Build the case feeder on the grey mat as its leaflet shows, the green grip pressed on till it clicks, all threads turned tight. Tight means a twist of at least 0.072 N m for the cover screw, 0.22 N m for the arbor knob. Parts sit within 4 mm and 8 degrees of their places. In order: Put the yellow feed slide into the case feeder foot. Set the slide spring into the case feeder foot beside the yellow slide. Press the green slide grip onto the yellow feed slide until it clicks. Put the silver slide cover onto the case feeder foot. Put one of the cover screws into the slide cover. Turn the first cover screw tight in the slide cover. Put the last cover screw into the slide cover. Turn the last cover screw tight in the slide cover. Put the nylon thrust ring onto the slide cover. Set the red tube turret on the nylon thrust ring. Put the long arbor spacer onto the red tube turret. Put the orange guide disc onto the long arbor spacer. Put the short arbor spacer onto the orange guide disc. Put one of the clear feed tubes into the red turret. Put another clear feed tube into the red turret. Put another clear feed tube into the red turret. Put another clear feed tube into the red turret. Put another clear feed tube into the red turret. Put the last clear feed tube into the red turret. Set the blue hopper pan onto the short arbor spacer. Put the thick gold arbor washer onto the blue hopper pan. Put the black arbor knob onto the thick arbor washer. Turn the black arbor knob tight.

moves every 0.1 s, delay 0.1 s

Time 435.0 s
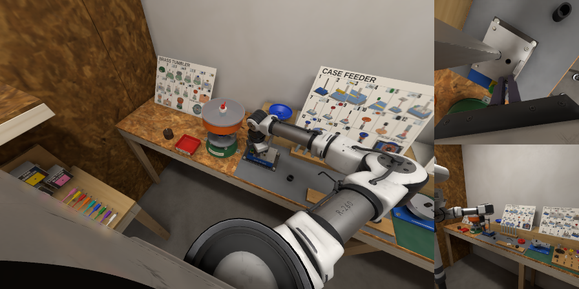C551 R548652365518598505527500404008e586570291

hold
R500500500500489500505
R500500501500476500500e504495492
R500500501500461500500
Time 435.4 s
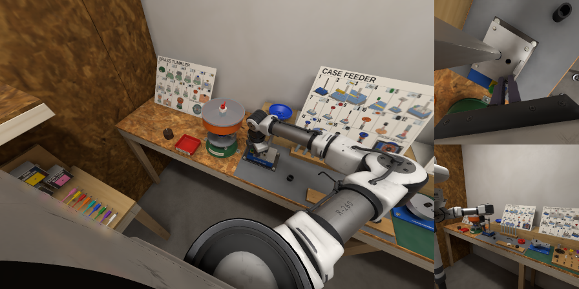C551 R548652365518598506532500405008e586570290

R499500502500450500500e507493485
R498500502500445500500
R498500502500446499500e506496486
R498501500500455499500
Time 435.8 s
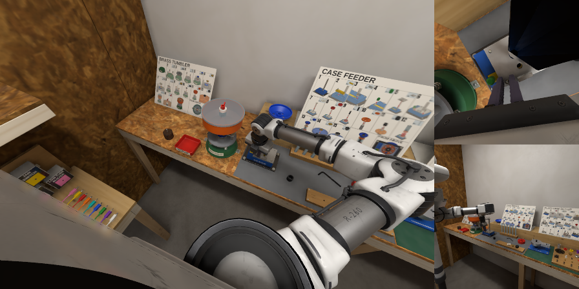C551 R548653366511598516583500444013e589568285

R499500500500468500496
R500500500500493500500
R501500500500517500496e497498506
R500500500500537500500
